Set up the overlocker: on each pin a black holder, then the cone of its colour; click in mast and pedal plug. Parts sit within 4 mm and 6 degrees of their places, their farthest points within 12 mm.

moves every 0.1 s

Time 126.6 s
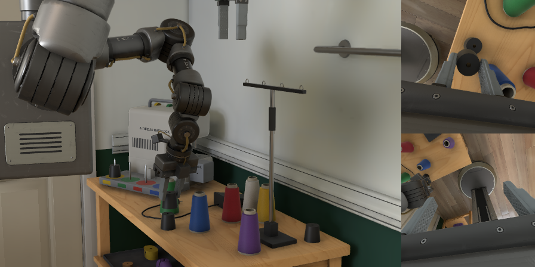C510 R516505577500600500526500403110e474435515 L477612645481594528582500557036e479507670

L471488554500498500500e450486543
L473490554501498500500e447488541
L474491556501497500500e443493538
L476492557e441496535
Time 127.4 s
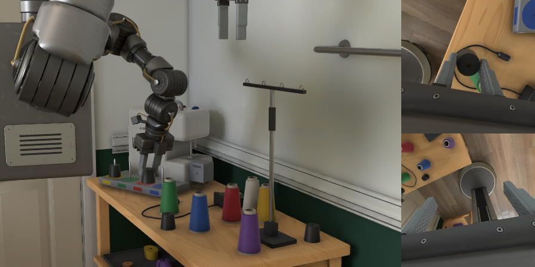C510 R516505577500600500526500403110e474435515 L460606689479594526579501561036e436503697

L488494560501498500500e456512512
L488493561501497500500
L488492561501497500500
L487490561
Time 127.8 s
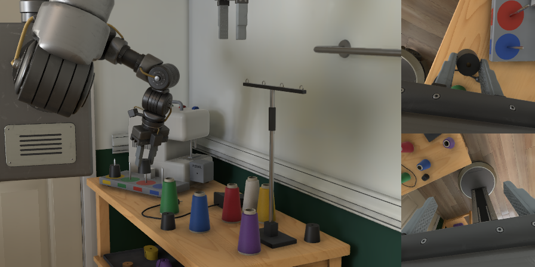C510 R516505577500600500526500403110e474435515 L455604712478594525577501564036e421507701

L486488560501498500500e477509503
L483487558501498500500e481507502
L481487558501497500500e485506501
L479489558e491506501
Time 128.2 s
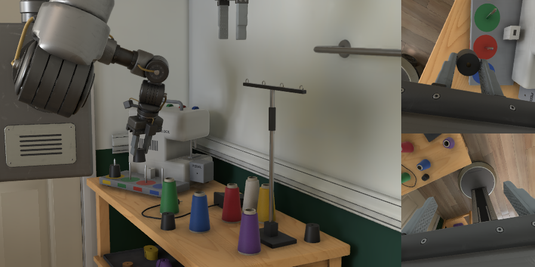C510 R516505576500600500526500403110e474435515 L449599735477594524575501566036e413509702

L478492556502498500500
L478499551502498500500
L481506544501498500500e508512501
L488513528501498500500e508513500
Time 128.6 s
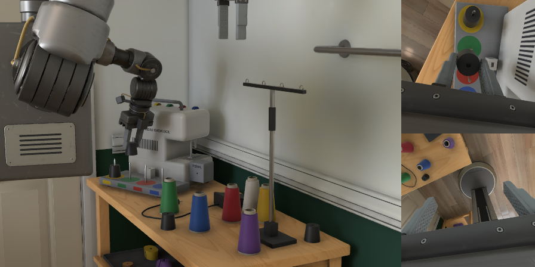C510 R516505576500600500526500403110e474435515 L440599754477594524573501568036e413512702

L495516514e507513501
L501511504e504508500
Le501503500
L501500499
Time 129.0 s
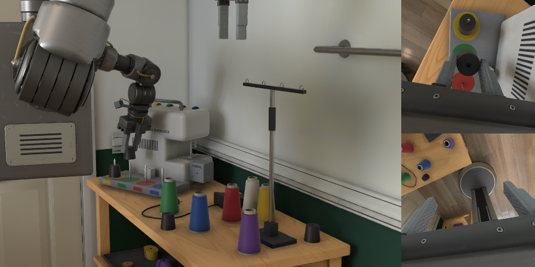C510 R516505577500600500526500403110e474435515 L439603758476594525572500569036e415516702

hold
hold
L501505499
L501510499
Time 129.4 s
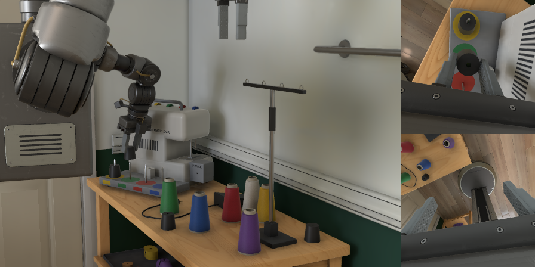C510 R516505576500600500526500403110e474435515 L439604758476594525572500569036e415516702

L500513499
L500513499
L500518499
L501524500
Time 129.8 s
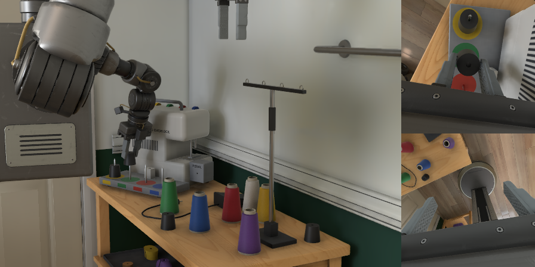C510 R516505576500600500526500403110e474435515 L439609757476594525572500569036e416518702

L500528500
L500529500e507520499
L500524499e504518499
L500517499500500500527e504511498
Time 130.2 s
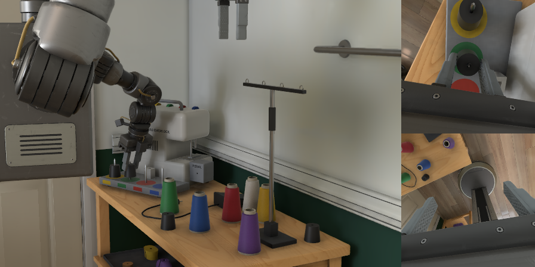C510 R516505577500600500526500403110e474435515 L439620757476594524572500569036e420525702

L500508500
hold
hold
hold
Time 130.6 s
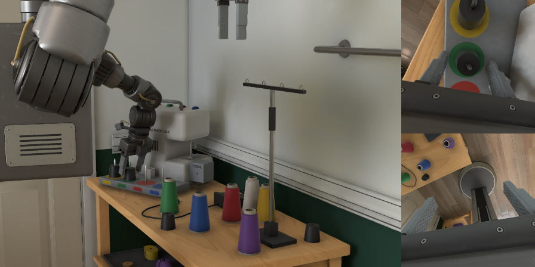C510 R516505576500600500526500403110e474435515 L439622758476594525572500569063e421526702

hold
L500492500
L500483499
L501471499
L501464496500500499500
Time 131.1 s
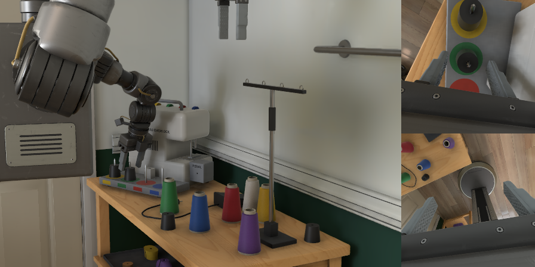C510 R516505577500600500526500403110e474435515 L439617757476594525572500569063e418523702

L506464485499498497500
L510472471498497495500
L517483456498495494500
L520493446498495493500
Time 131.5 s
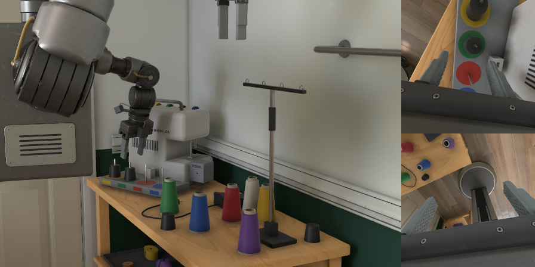C510 R516505576500600500526500403110e474435515 L443606748481596522570497572063e409518703

L523500439497494493500
L522504438496494493500
L521505437496493494500
L519505437496493495500
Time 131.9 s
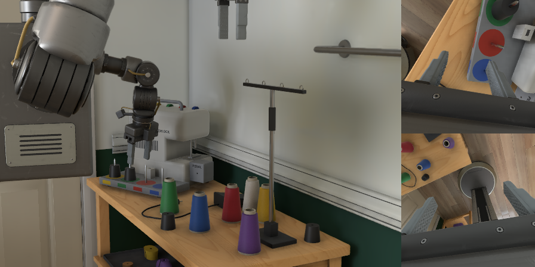C510 R516505576500600500526500403110e474435515 L451606725488598518563494577063e404519703

L517504437496493496500e507498501
Re501498500 L516502435496494496500e511496500
L515500434496494497500
L515499435496494497500
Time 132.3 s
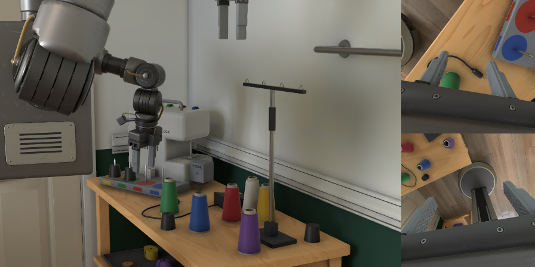C510 R516505577500600500526500403110e474435515 L457607701492599514556493582063e408518703

Re500501500 L516499436495493497500e528494499
L518500437495494497500e534490498
L520502437495494497500
L522505438496494498500
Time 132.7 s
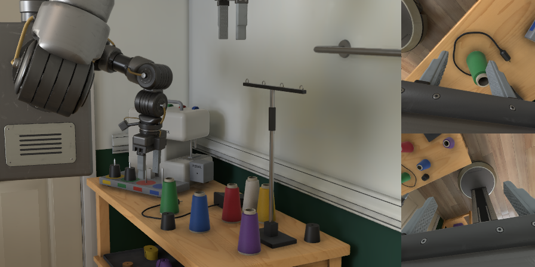C510 R516505577500600500526500403110e474435515 L463606678495600508550495587063e420515702

L525509439496494498500
L528514443495494498500
L528522451495494497500
L525528460496494497500
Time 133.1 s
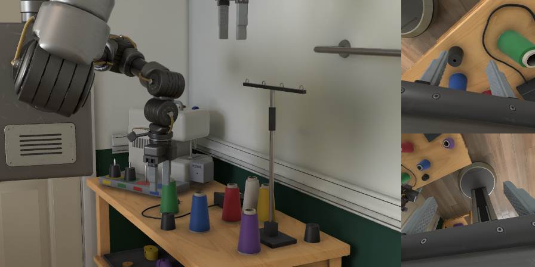C510 R516505576500600500526500403110e474435515 L473611656498600503542498591063e440518697

L516527475497495498500e527516489
L509522488e514512494
L503513496498499499500e503506498
Le498502501
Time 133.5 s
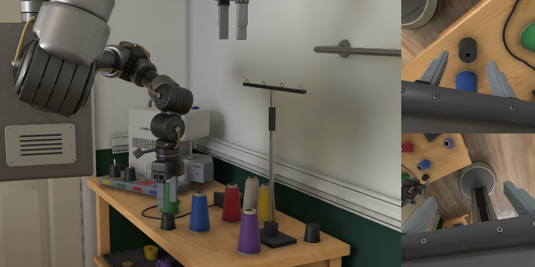C510 R516505576500600500526500403110e474435515 L477620650499600500538500592063e448523694

hold
L499500500
hold
L500503500
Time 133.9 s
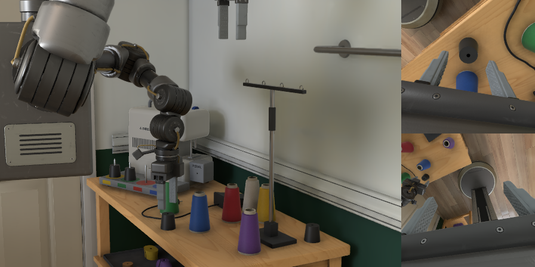C510 R516505576500600500526500403110e474435515 L477620650500600500538500592063e447523694

L500507500
L500514500
L500520500
L500522500
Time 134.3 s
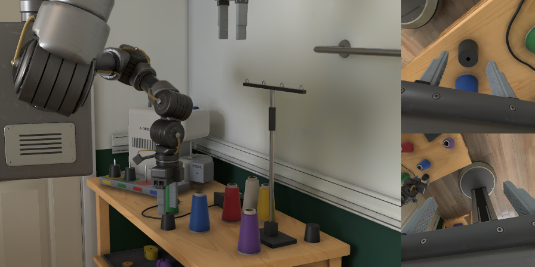C510 R516505576500600500526500403110e474435515 L477625650500600500538501592063e448526694

L500518500
L499512500
L500505500
hold
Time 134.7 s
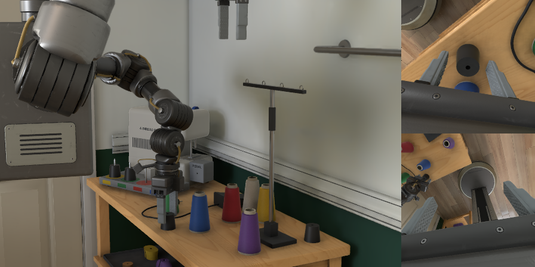C510 R516505576500600500526500403110e474435515 L477630650500600500538500592063e448529693

hold
L500500500501500500469
hold
hold
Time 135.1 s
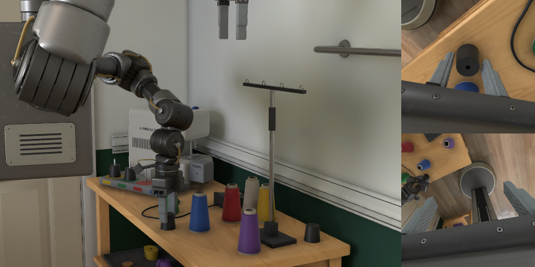C510 R516505576500600500526500403110e474435515 L477630650500600500538500592039e448529693

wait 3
L500499499500500500495
hold
hold
L500500500
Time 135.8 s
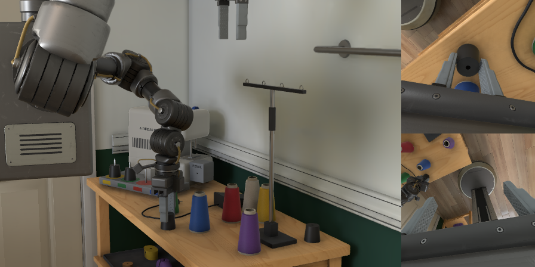C510 R516505576500600500526500403110e474435515 L477630650500600500538500592036e449529693

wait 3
L500493500
L499485501500501500500
L494473507500504500500
L488466515500509500500
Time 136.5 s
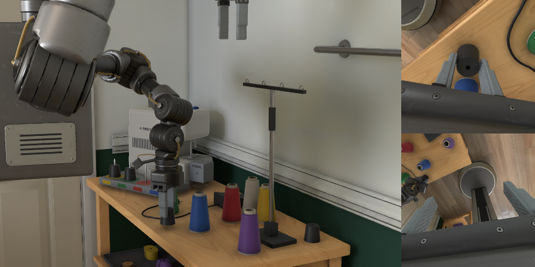C510 R517505576500600500526500403110e474435515 L477625650500600500540500592036e447526694

L481463526500513500500
L476466536500514500500
L474472544500514500500
L475478548500514500500
